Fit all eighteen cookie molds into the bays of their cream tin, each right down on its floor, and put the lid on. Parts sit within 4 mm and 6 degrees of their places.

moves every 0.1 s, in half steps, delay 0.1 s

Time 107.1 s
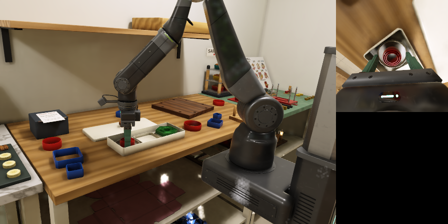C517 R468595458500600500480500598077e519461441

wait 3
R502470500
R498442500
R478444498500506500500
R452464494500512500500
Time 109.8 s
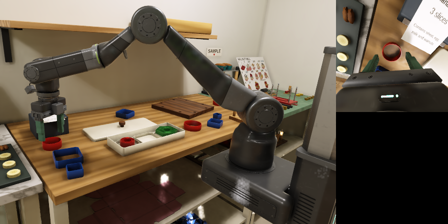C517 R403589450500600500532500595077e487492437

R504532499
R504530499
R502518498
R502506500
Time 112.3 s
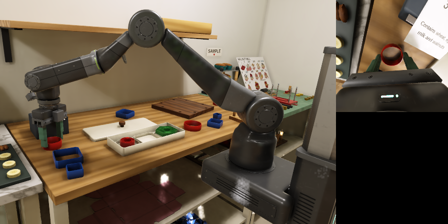C517 R404594450500600500532500595063e486494437

R546462505
R568466508
R583468511
R593472513
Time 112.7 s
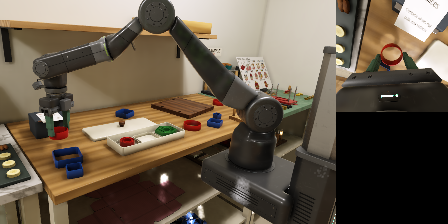C517 R412585451500600500532500595063e494483438

R598478512
R598482512
R598484512
R597486514
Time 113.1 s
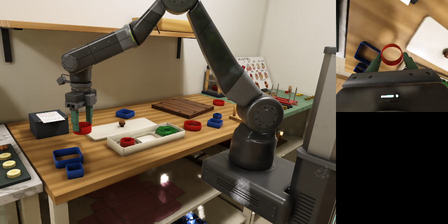C517 R432580454500600500532500595063e508469439

R597486514
R595490514
R590496510
R578502510
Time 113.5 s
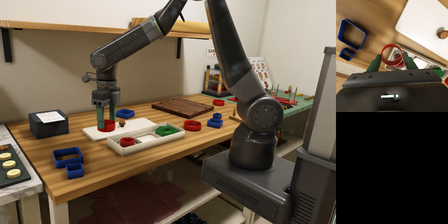C517 R453578456500600500532500595063e522459440

R565508509
R550510506
R534510505
R518516504
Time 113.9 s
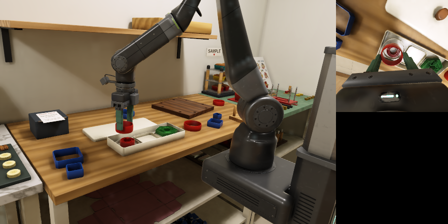C517 R467579458500600500532500595063e530455441

R506522501
R502520500
R502514500
R502508500
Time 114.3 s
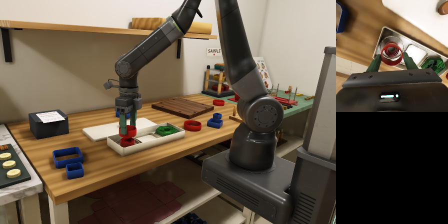C517 R469583458500600500532500595063e528455441

hold
hold
hold
R502504500
R502510500
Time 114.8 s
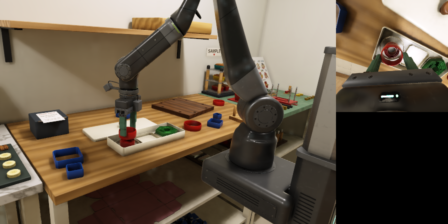C517 R469585458500600500532500595063e527456441

R502518500
R502524500
R502530500
R502530500
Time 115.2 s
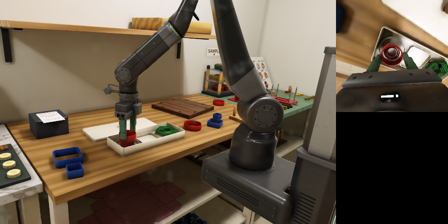C517 R469589458500600500532500595063e524458441

R504526501
R502518500
R502508500
R502502500
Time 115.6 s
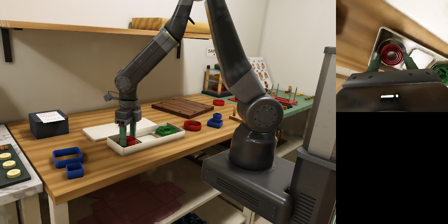C517 R469594458500600500532500595063e520460441

hold
hold
R504498501500500500518
hold
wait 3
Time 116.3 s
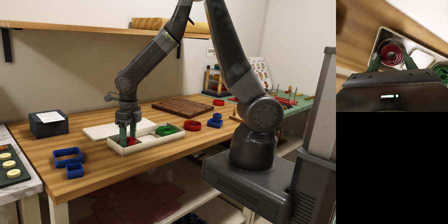C517 R469595458500600500532500595066e520460441

hold
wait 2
R502470500
R503444505
R518446522
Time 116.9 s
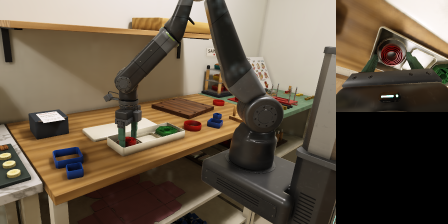C517 R469593458500600500532500595081e521459441

R532464543
R544476564
R553480578
R559486588
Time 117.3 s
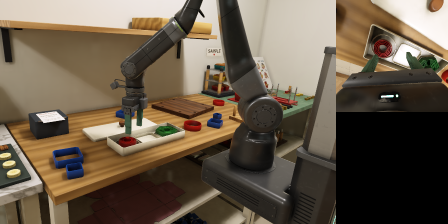C517 R475584466500600500532500595081e531454445

R563492591
R563496591
R563498591
R561498590
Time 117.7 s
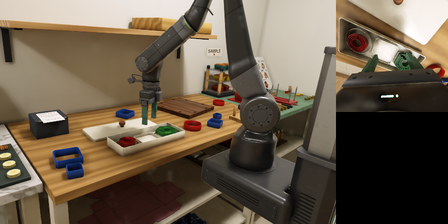C517 R488582485500600499532501595081e538452453

R561498590
R563498591
R563498591
R561500590
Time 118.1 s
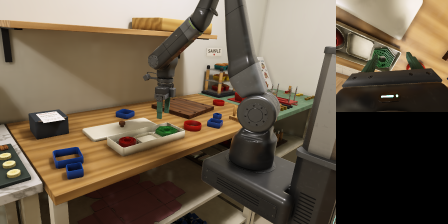C517 R501581505500600499532501595081e542452462

R561500592
R561500592
R561498590
R561498590
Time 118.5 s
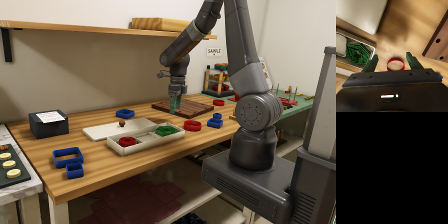C517 R515581525500600499532501595081e546453472

R561500590
R561500590
R561498590
R561498590
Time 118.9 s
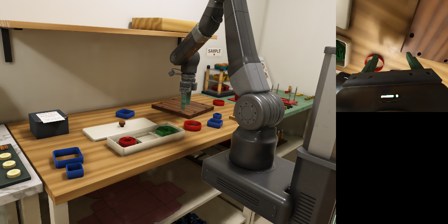C517 R528581544500600499532501595081e549456483

R561498588
R562498586
R561498588502500500500
R559498588
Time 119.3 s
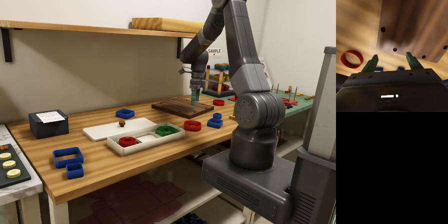C517 R542581564500600499532501595081e554461495

R559498588
R559498588
R562498586
R562498586
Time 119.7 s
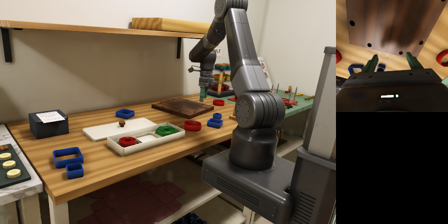C517 R555581583499600499532501595081e559469508

R559498588
R559500588
R560500586
R560502586
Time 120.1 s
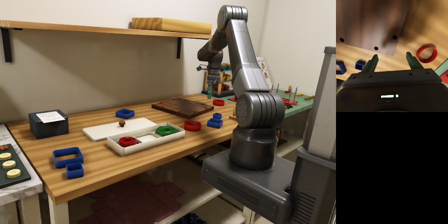C517 R569581603500600499532501595081e565480520

R558506585
R555512581
R549516571
R536516552
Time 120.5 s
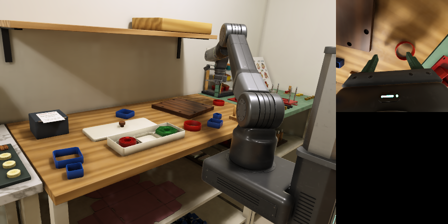C517 R582583621500600499532501595081e571497534

R525516536
R513520517
R504522503
R498512498
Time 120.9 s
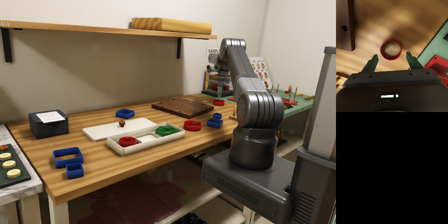C517 R588587630500600499532501595081e574510540

hold
hold
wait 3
R497498495
hold
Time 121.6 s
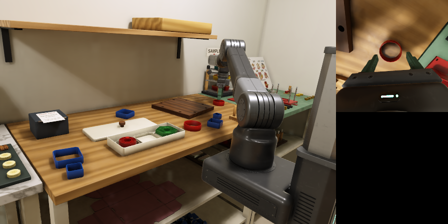C517 R588589630500600500532500595081e574511541

hold
hold
R495506495500500500506
R491516492
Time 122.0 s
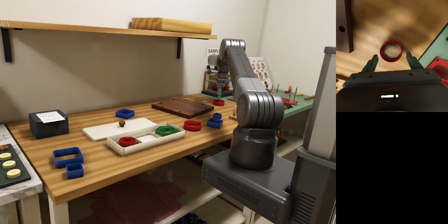C517 R587589630500600500532500595081e574510540

R493520493
R499518496
R500516498
R500514498
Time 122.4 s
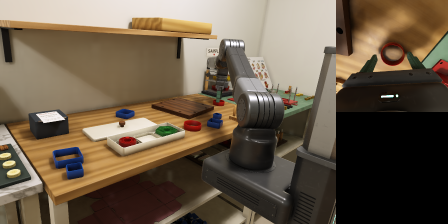C517 R586594629500600500532500595087e573511541

R499508496
hold
hold
hold
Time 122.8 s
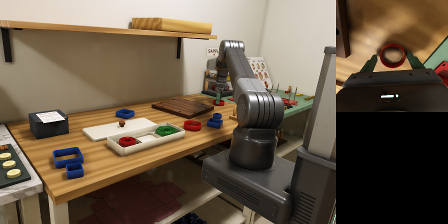C517 R586596629500600500532500595087e573512541

R500498498500500500481
hold
hold
hold
hold
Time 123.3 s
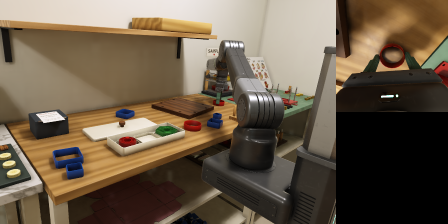C517 R586596629500600500532501595072e573512541

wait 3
R501472496
R497448493
R487446475
R471462453
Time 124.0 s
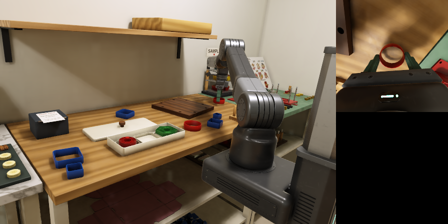C517 R586591629500600500532500595072e573509540

R455470433
R445476419
R441482410
R440486406
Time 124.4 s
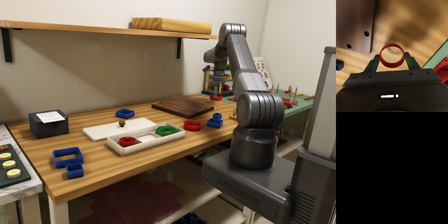C517 R577584616500600500532500595072e569492530

R440488406
R438490405
R438492405
R440494406
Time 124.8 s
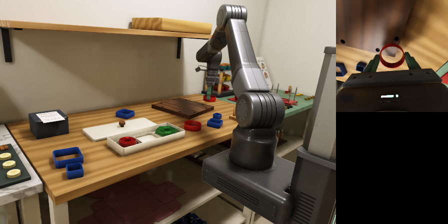C517 R564582597500600500532500595072e563476516

R439494408
R437492407
R438492405
R440492406
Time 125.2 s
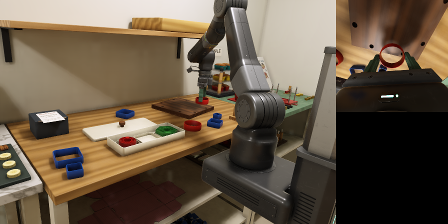C517 R550581577500600500532500595072e557466503

R439494408
R437494407
R437494407
R440494406
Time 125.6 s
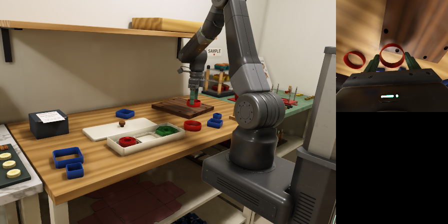C517 R536580557500600500532500595072e552459490

R440494406
R440492406
R439492408
R439494408
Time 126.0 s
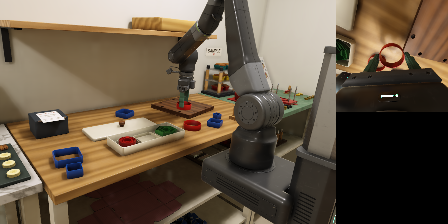C517 R523579537500600500532500595072e549454477

R439496408
R439494408
R439494408
R439494408
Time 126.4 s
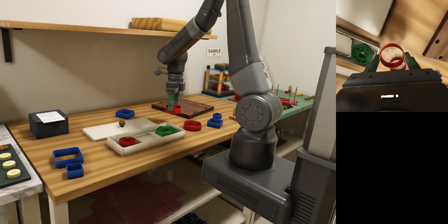C517 R509578518500600500532500595072e546452466

R439494408
R439494408
R439494408
R439494408
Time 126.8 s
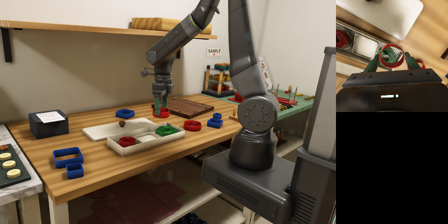C517 R495577498500600500532500595072e543450457

R437496407
R439498410
R441500412
R444504417
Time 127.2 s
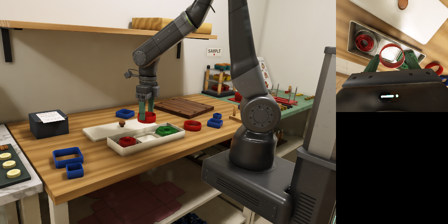C517 R482576478500600500532500595072e539451449

R449510428
R457514440
R470516457
R481514472
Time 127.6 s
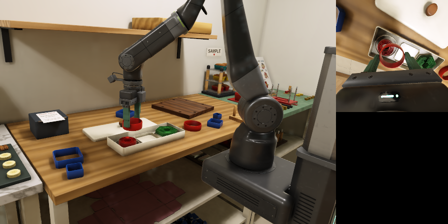C517 R471578462500600500532500595072e532453443

R493518486
R498522498
R502520502
R502514502
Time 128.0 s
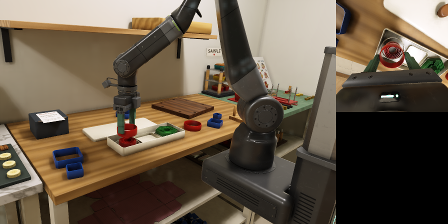C517 R468583458500600500532500595072e528456441

R504506501
R504502501
hold
hold
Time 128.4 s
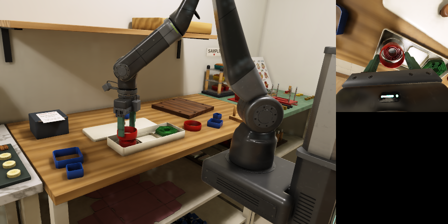C517 R468585458500600500532500595072e527456441

R502498500
hold
R504498501
R505500503
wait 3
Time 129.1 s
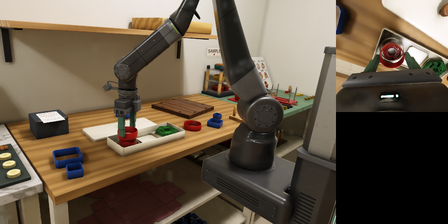C517 R468585458500600500532500595072e527456441

R502504500
R502510500
R502518500
R502524500
R502528500
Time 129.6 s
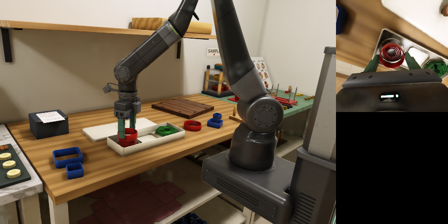C517 R468587458500600500532500595072e525457441

R502530502
R502526502
R502518500
hold
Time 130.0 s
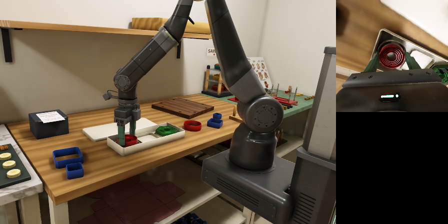C517 R468594459500600500532500595072e520460442

R502502500
R502500500
hold
R502500500500500500510
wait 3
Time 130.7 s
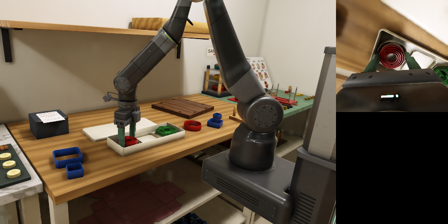C517 R468595459500600500532500595072e519461442

hold
hold
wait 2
R502468500
R502442500
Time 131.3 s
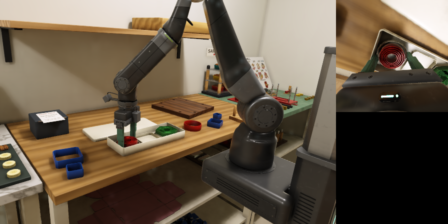C517 R468595459500600500532500595082e519461442

R504454501
R504484501
hold
hold
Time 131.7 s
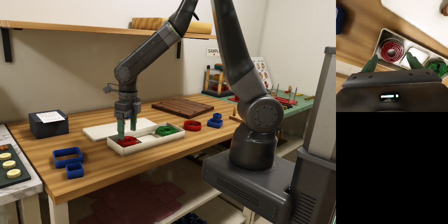C517 R468587459500600500532500595082e525457442

R502498500
R505496503500500500514
R521488517
R540478535
R559476551
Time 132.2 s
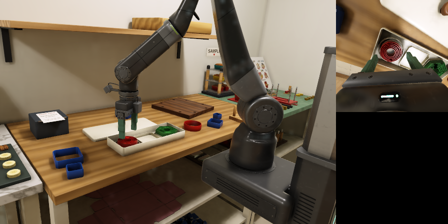C517 R470586460500600500532500595082e527456442

R571480562
R576486569
R579490571
R579494571
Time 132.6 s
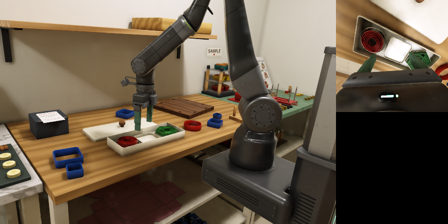C517 R484582473500600499532501595096e537452447

R579498571
R579498571
R579498571
R579500571
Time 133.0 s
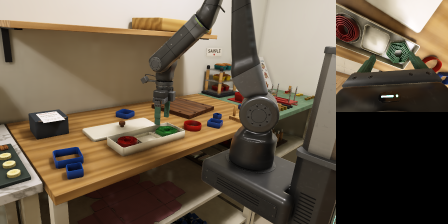C517 R501581488500600499532501595096e546449453

R579502571
R579504571
R579506571
R572512566
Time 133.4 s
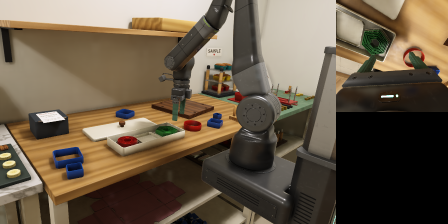C517 R518582503499600499532501595096e552448459

R564516558
R550518545
R534520532
R517522516
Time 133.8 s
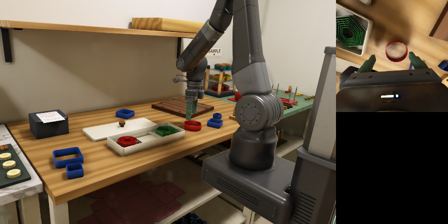C517 R532585515499600499532501595096e554450467

R505524505
R500516500
hold
hold
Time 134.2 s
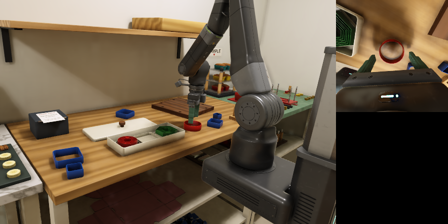C517 R535589517500600500532500595096e551452472

hold
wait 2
R498500498
hold
hold
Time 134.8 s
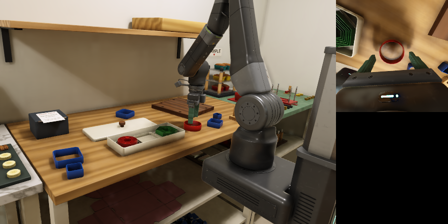C517 R534589517500600500532500595096e551452472

hold
R500516498
R500532498
R500532498
R500520498
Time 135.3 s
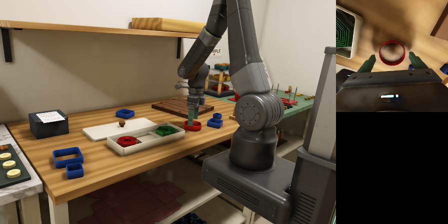C517 R534593517500600500532500595096e549453475

hold
R502502498
hold
hold
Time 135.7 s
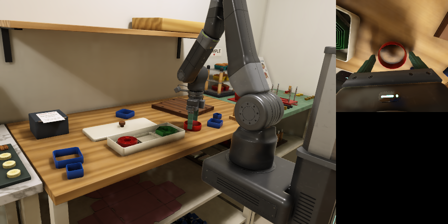C517 R534596517500600500532500595096e547455477

R500498500502500500481
hold
R500498498500500500500
hold
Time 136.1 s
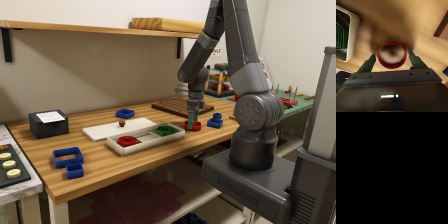C517 R534596517500600500532500595088e547455477

hold
hold
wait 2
R500474498
R497452495
